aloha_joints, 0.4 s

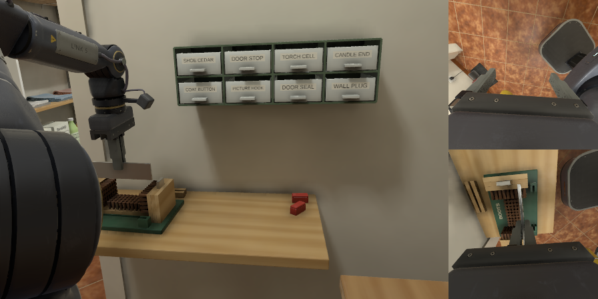R joints -43 76 -75 66 52 73 85, 604 -103 150, 5 0 -100, -98 19 -5, 4. L joints -15 -2 -10 122 -25 59 146, 339 250 252, 9 1 -100, -77 -63 -7, 110. Torso joints 527. Camera -137 -355 395, 96 2 -29, 1 -100 -4
[-0.257, -0.034, -0.178, 2.129, -0.443, 1.030, 2.546, 1.00, -0.746, 1.330, -1.301, 1.150, 0.911, 1.273, 1.481, 0.04, 0.527]

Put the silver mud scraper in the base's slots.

[-0.257, -0.035, -0.178, 2.129, -0.443, 1.029, 2.546, 1.00, -0.764, 1.403, -1.221, 1.243, 0.950, 1.173, 1.477, 0.01, 0.527]
